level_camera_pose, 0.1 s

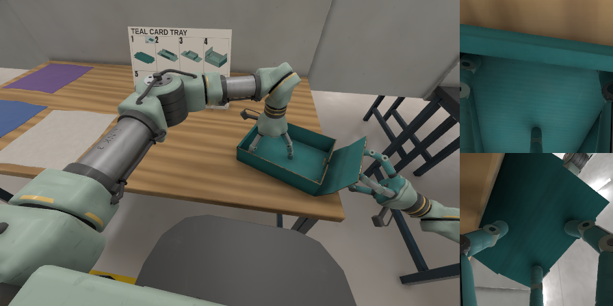R 341 404 300, -82 -25 51, 21 -97 -14, 81, tips 0 -48 146, 42 24 147, -42 25 147. L 125 460 428, 0 100 0, -10 0 100, 142, tips 0 82 147, 71 -41 147, -71 -41 147. Base. Head 10 48. Camera 1274, 0 75 66, 100 0 0
R585601325418475551521403486081t500500500i500500500m500500500 L531615357500600500490500600142t500500500i500500500m500500500 B500500500 E500500

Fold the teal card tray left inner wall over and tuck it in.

R582599327416485553512401492081i501500500m499501500 L531618357500600500489500599133t500496501i494501502m504502502
